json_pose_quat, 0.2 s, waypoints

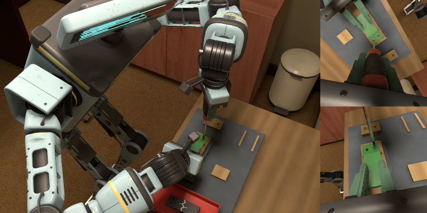R 465 -88 931, 2 79 -61, 100 -1 2, 20. L 476 -28 1058, 0 0 -100, -66 75 0, 29. Base. Camera 652 -632 1821, -31 56 -77, 88 48 0
{"right": {"position": [0.465, -0.088, 0.931], "rotation": [0.306, -0.635, -0.633, -0.319], "gripper": 0.020}, "left": {"position": [0.476, -0.028, 1.058], "rotation": [0.002, 0.354, -0.935, -0.001], "gripper": 0.029}, "base": [0.000, 0.000, 0.000]}

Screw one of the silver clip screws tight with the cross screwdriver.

{"right": {"position": [0.465, -0.088, 0.929], "rotation": [0.304, -0.636, -0.634, -0.317]}, "left": {"position": [0.475, -0.027, 1.059], "rotation": [0.002, 0.585, -0.811, -0.002], "gripper": 0.000}}
